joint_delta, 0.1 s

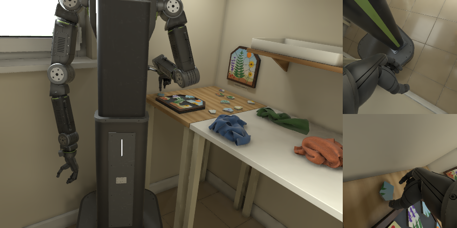R joints -17 19 -13 118 -15 -74 54, 378 -251 855, -1 0 -100, 85 -53 -1, 34, tips 13 7 105, 13 71 106, 5 36 62, -8 34 55, -18 33 50. L joints -7 15 -104 26 -22 -12 35, -64 266 530, -8 60 -80, 6 80 60, 40, tips 13 -13 104, 18 -66 105, 3 -66 106, -10 -66 102, -23 -68 92. Torso joints 854. Base. Camera -1234 24 1335, 91 -19 -37, -18 -98 8

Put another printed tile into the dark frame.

R528468492459466494524501i500500500m500500500r500500500l500500500 L500500500499500500500499t500500500r500500500l500501500
